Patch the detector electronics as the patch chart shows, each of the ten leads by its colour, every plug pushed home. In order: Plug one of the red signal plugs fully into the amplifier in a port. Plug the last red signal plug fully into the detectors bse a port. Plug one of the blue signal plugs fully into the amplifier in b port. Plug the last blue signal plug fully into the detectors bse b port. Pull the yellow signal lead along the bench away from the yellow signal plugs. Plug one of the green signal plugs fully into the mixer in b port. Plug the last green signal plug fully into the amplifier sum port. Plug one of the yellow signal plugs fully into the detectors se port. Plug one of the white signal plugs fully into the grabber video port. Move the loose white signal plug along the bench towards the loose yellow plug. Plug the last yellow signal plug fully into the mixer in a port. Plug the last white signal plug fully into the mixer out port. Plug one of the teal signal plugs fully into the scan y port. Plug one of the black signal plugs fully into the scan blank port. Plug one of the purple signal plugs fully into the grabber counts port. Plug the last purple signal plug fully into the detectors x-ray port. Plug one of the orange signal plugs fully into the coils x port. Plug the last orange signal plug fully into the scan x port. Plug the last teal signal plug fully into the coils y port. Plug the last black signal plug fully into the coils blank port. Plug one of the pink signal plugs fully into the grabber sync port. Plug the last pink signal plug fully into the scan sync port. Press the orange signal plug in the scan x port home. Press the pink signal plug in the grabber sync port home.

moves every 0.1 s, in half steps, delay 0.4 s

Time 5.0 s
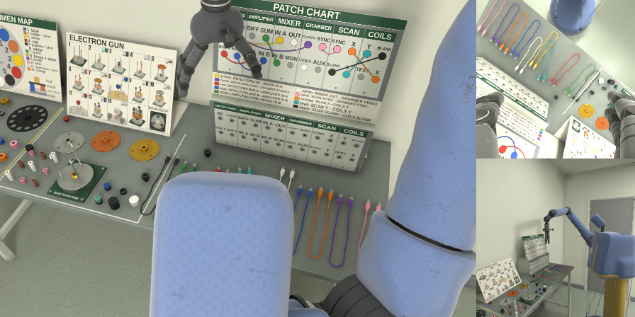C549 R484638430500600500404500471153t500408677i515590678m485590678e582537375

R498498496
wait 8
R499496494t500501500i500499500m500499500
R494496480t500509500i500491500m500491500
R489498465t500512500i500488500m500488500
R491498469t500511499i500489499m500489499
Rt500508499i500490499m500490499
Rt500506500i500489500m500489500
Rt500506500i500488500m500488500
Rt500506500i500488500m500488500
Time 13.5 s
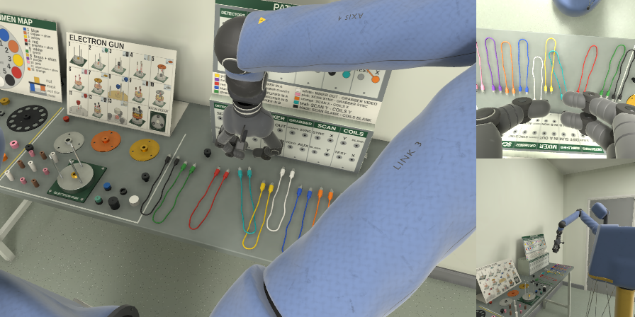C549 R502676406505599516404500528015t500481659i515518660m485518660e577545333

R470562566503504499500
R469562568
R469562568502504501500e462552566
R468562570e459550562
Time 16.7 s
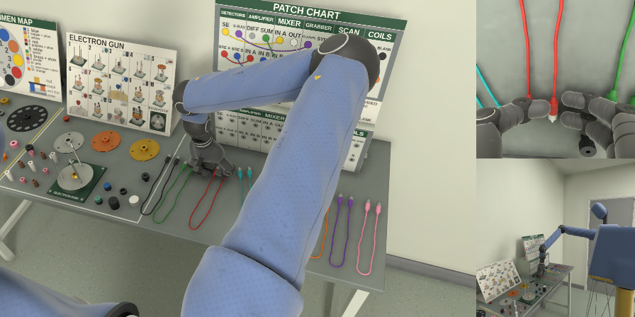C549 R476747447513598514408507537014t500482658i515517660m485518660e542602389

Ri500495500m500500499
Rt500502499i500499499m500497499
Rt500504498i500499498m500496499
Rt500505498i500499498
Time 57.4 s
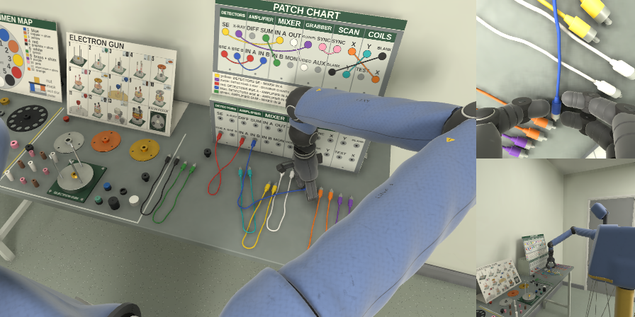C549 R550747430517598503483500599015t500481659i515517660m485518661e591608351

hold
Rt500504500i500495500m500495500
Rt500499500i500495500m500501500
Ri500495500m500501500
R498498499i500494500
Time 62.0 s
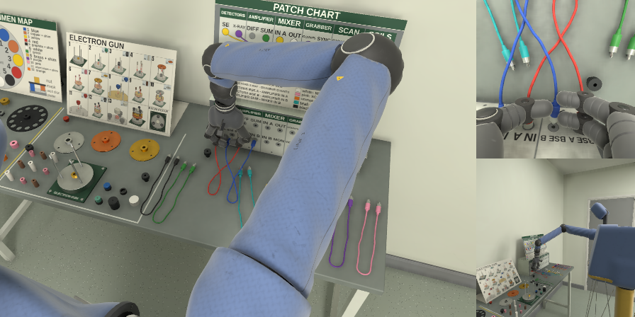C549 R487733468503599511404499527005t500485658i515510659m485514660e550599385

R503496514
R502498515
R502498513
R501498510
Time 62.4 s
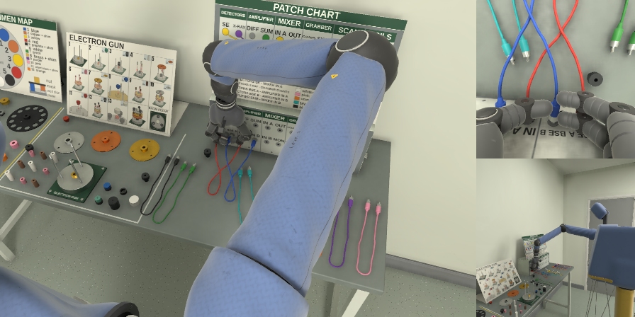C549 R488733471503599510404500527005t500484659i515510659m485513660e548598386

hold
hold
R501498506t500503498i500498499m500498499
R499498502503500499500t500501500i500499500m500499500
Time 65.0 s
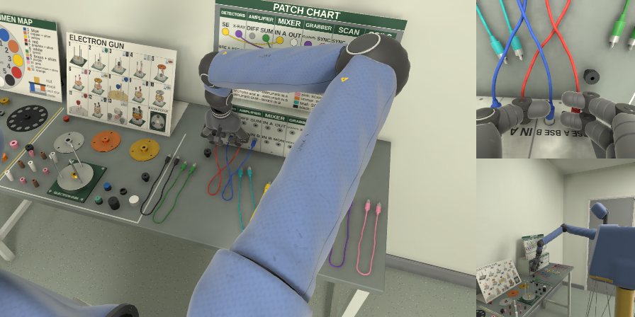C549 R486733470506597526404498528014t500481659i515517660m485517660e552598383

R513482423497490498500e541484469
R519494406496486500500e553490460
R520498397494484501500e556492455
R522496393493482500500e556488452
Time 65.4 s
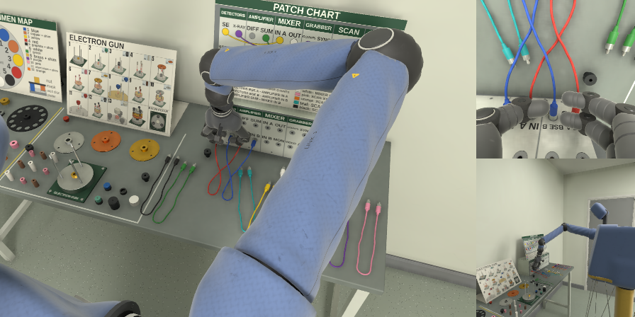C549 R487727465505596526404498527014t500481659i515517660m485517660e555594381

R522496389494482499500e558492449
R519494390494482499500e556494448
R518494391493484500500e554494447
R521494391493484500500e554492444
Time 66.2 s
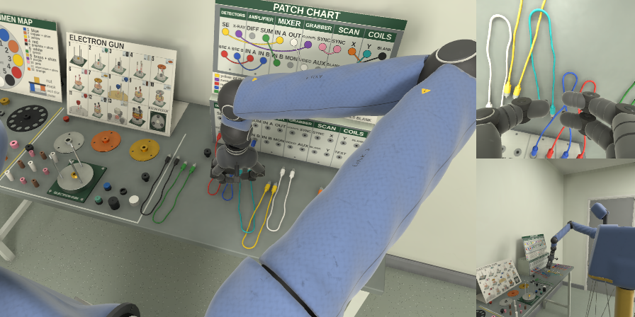C549 R496725420500598521400499504014t500481658i515517660m485517660e580587358

R500498486
hold
hold
R494514487490498496500e484502518
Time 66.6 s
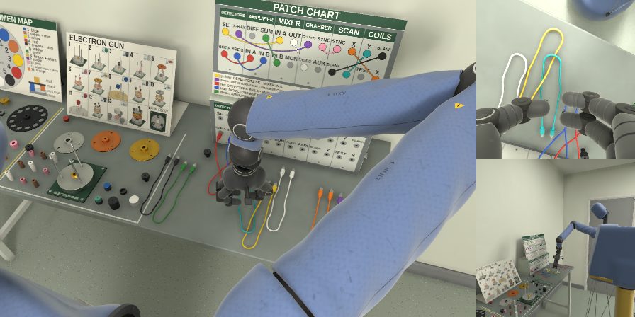C549 R500724405499598518400500494014t500481658i515517660m485517660e586587352

R493534474481496493500e465508542
R490560478478496491500
R492574486482498491500
R495570492489498495500e486568534
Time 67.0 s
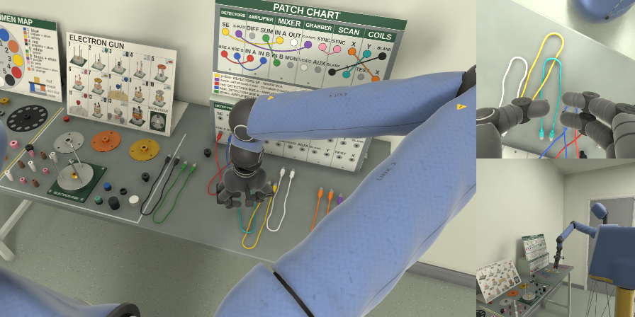C549 R500725404499599517400500494014t500481658i515517660m485517660e586587351

R498552496497500498500e507574511
R500540496e513562501
R499532497
R497522501
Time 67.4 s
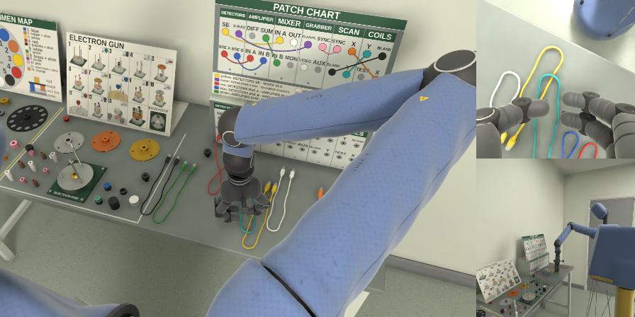C549 R498740400505600502401505491014t500481658i515517660m485517660e578595362

R496514500
hold
R497500498
Rt500501501
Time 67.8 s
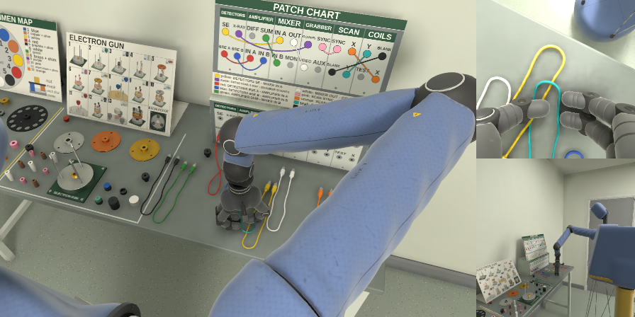C549 R499748400505600502401505491014t500481658i515517660m485517660e579604363

hold
Rt500504501i500496501m500496501
Rt500505500
Rt500499500i500495500m500495500
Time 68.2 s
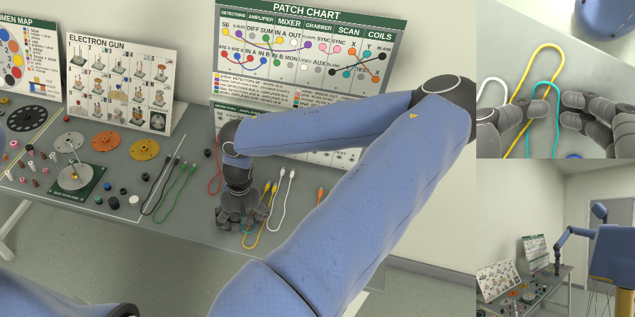C549 R499748400505600502401505491014t500481658i515517660m485517660e579605364

Ri500495500m500494500
Ri500495500m500495500
Rt500498501i500495500m500495500
Ri500495500m500495500
Ri500495500m500495500
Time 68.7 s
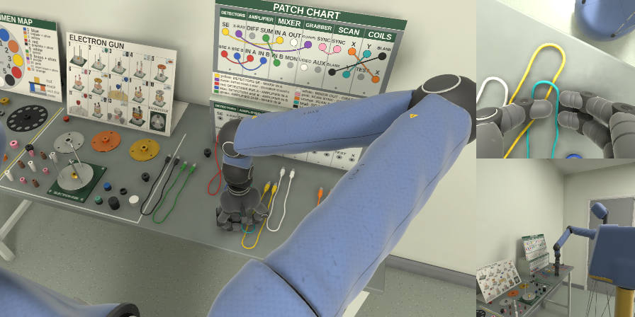C549 R499748400505600502401505491007t500483658i515513660m485513660e579605364

Ri500495500m500495500
Rt500502501i500500499m500499499
Rt500505500i500499499m500498499
Rt500506499i500498499m500497498
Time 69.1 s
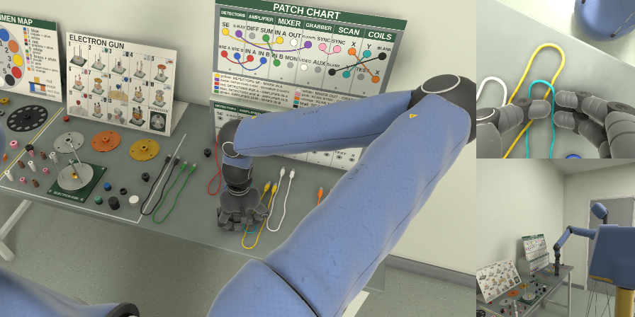C549 R498748400505600502401505491002t500482657i515507660m485506660e579605364

hold
R497500498t500504499i500496499
R497498498t500504499m500497499
R498488499
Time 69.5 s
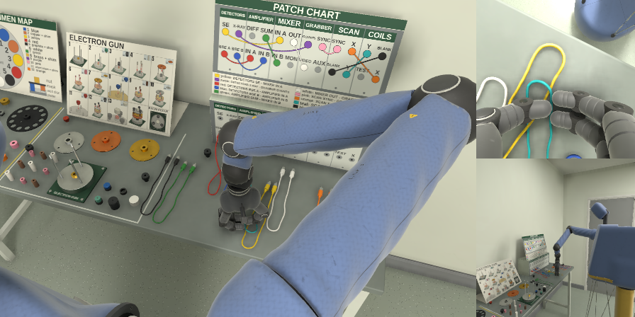C549 R499748400505600502401505491000t500484657i515505659m485503660e579605364

R499474497i500497498
R501454498t500505498i500496498m500496498
R504434500e511456479
R508410503e514440471
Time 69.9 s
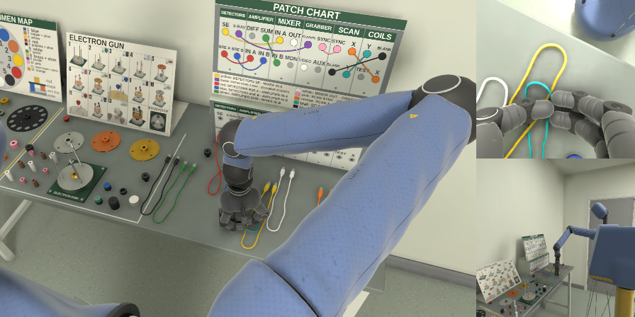C549 R499748400505600502401505491000t500486657i515503660m485502659e579605363

R508392503e512428465
R511384505e513428461
R516386508e516432456
R521390520e512436458
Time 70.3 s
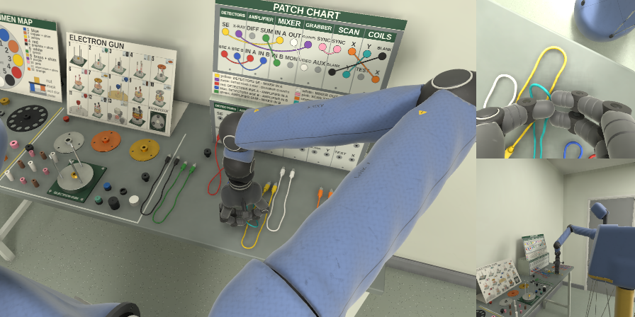C549 R499740400505600503401505491000t500487658i515503660m485502660e581599361

R523392535e502440466
R519402557e493450481
R518412570e485458493
R516414576498500499500e481460500
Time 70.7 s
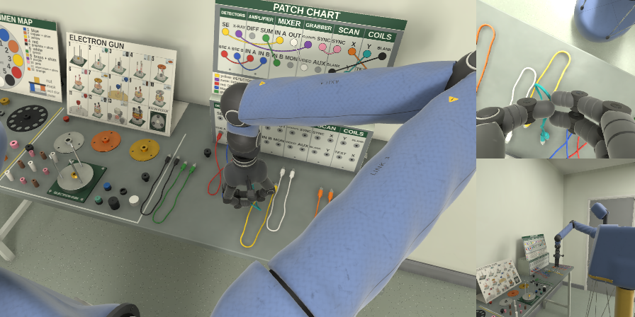C549 R502717401505600503401505491000t500487658i515503660m485502660e584583352

R516410569e478460501
R510400551e480454495
R507394535e482446484
R502400520e472428478
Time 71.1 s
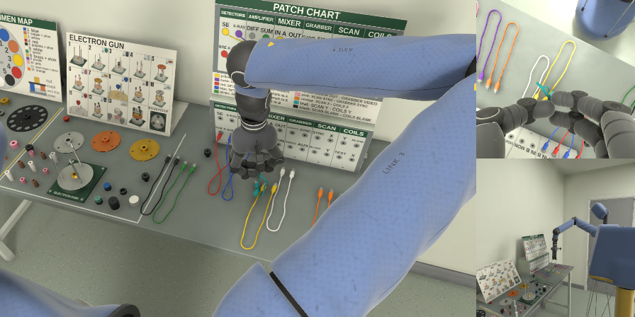C549 R508695414504600502401505491000t500487658i515503660m485502660e582569348

R500414512e469428478
R498448503e481458488
hold
hold
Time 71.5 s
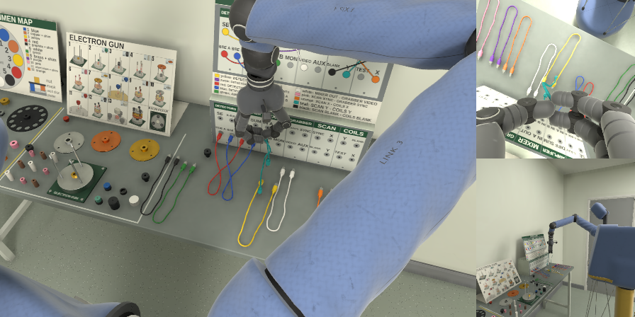C549 R510677424505600502401505491000t500487658i515503660m485502660e578561346

hold
hold
hold
hold
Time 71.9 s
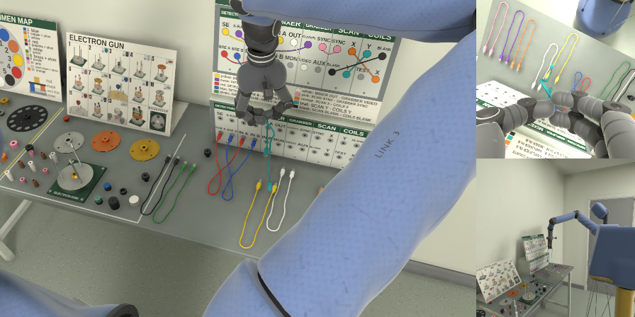C549 R511666425505600502401505491000t500487658i515503660m485502660e574551343

hold
hold
hold
hold
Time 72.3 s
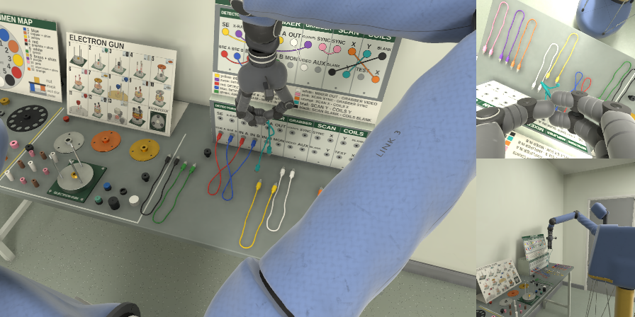C549 R511666425505600502401505491000t500487658i515503660m485502660e574551342

hold
hold
hold
hold
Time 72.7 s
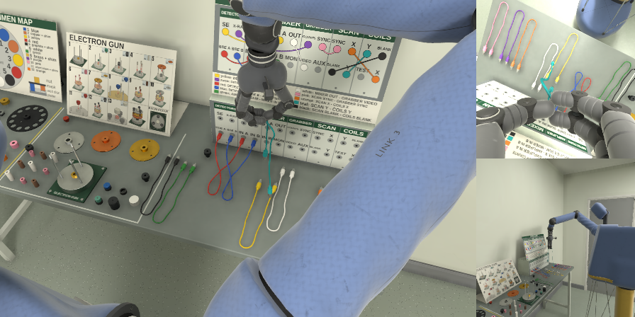C549 R511666425505600502401505491000t500487658i515503660m485502660e574551343

hold
hold
hold
hold
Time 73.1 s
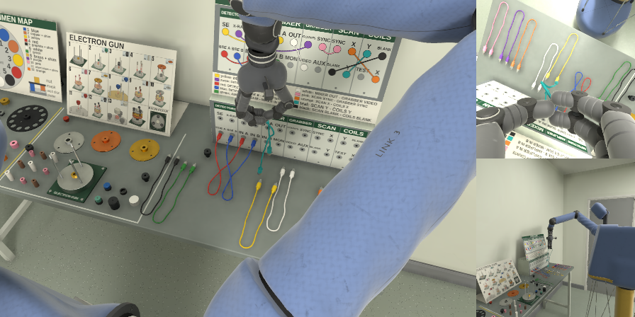C549 R511666425505600502401505491000t500487658i515503660m485502660e574551343

hold
hold
hold
hold
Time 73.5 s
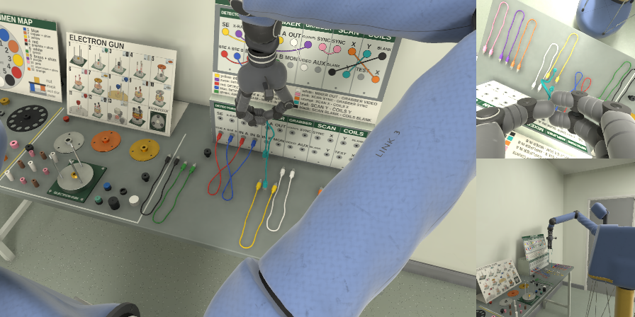C549 R511666425505600502401505491000t500487658i515503660m485502660e574551343

hold
hold
hold
hold
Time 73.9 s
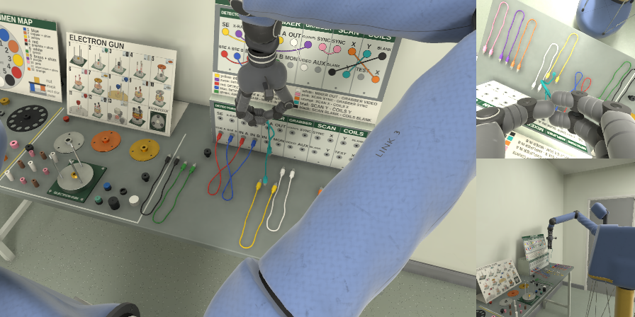C549 R511666425505600502401505491000t500487658i515503660m485502660e574551343

hold
hold
hold
hold
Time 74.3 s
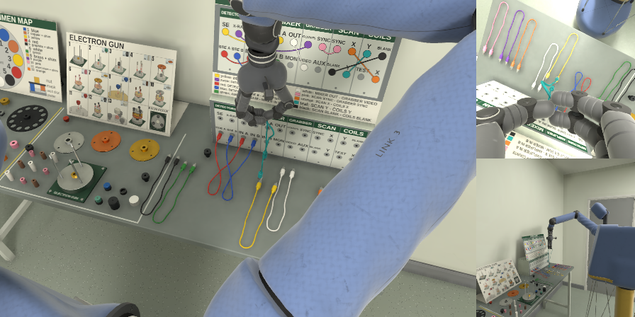C549 R511666425505600502401505491000t500487658i515503660m485502660e574551343

hold
hold
hold
hold
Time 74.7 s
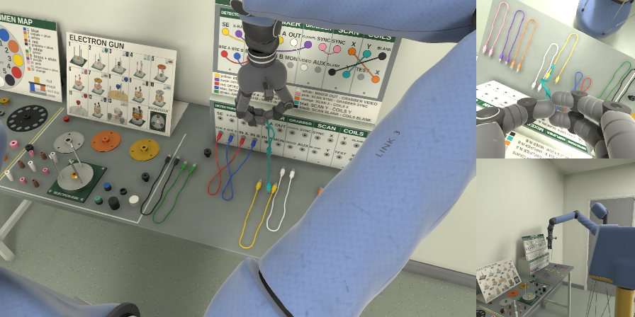C549 R511666425505600502401505491000t500487658i515503660m485502660e574551343

hold
hold
hold
hold
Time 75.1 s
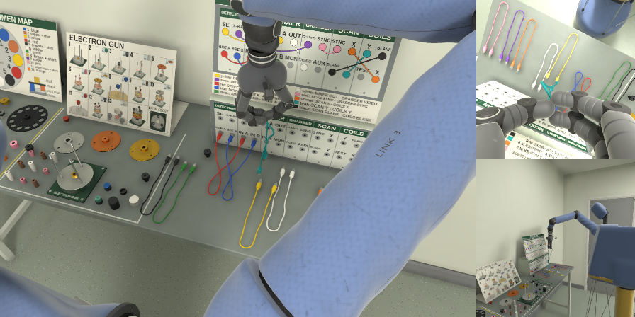C549 R511666425505600502401505491000t500487658i515503660m485502660e574551343

hold
hold
hold
hold
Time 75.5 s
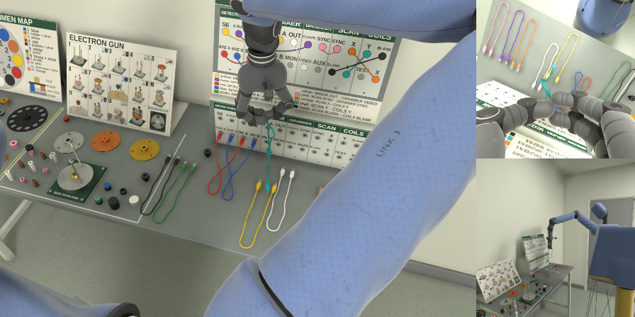C549 R511666425505600502401505491000t500487658i515503660m485502660e574551343

hold
hold
hold
hold
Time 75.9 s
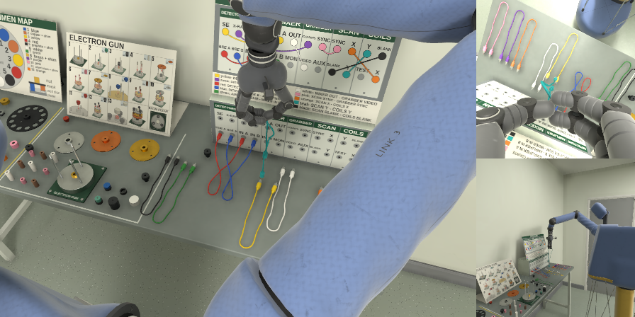C549 R511666425505600502401505491000t500487658i515503660m485502660e574551343

hold
hold
hold
hold
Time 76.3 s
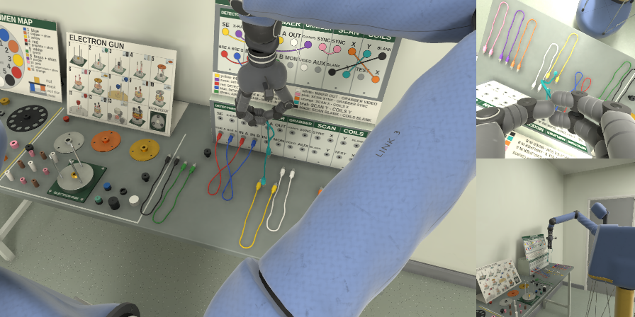C549 R511666425505600502401505491000t500487658i515503660m485502660e574551343

hold
hold
hold
hold
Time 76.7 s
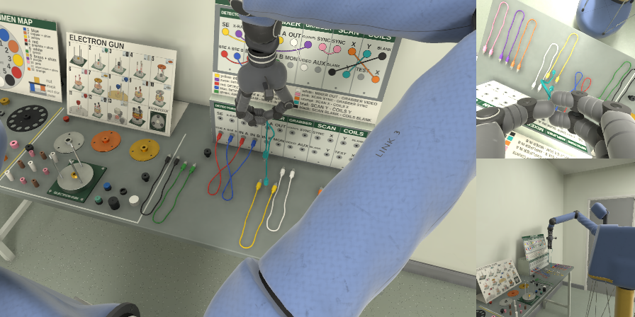C549 R511666425505600502401505491000t500487658i515503660m485502660e574551343

hold
hold
hold
hold
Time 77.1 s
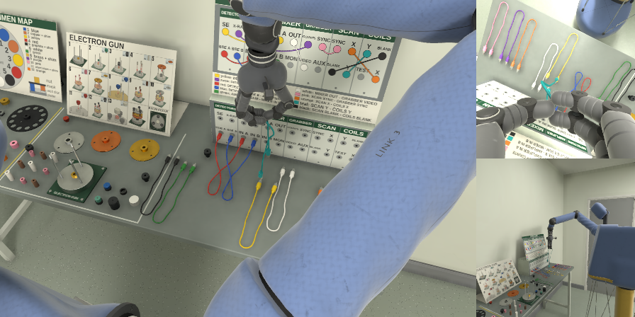C549 R511666425505600502401505491000t500487658i515503660m485502660e574551343

hold
hold
hold
hold
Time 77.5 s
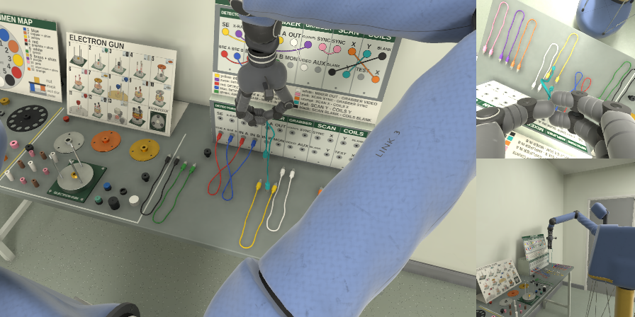C549 R511666425505600502401505491000t500487658i515503660m485502660e574551343

hold
hold
hold
hold
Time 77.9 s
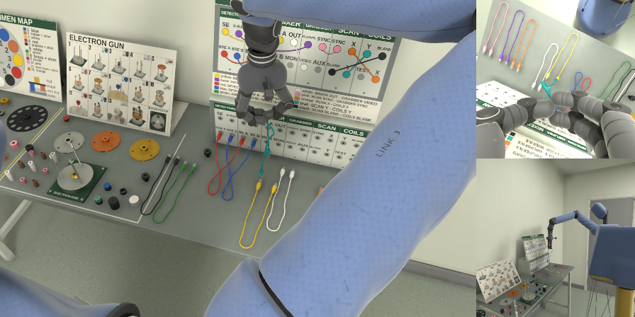C549 R511666425505600502401505491000t500487658i515503660m485502660e574551343

hold
hold
hold
hold
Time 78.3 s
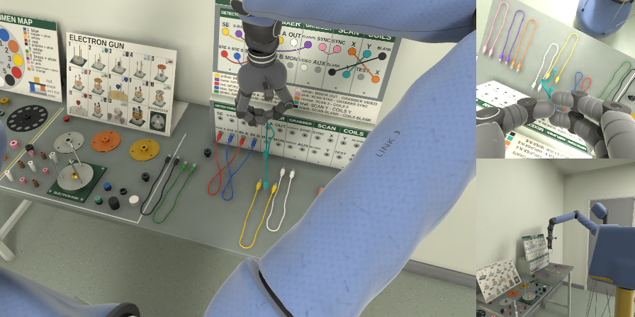C549 R511666425505600502401505491000t500487658i515503660m485502660e574551343

R506496499500502500500
R517496499500506500500
R529498499502508501500
R538498500502510501500
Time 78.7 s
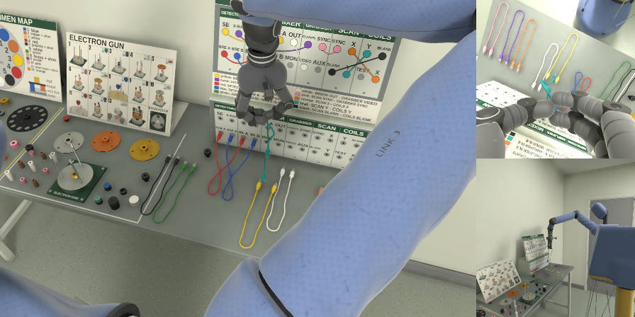C549 R511666425505600502401505491000t500487658i515503660m485502660e574551343

R549498500503514502500
R559496499503518502500e533516469
R562498499502518501500e533514466
R561498500502518501500e531516470
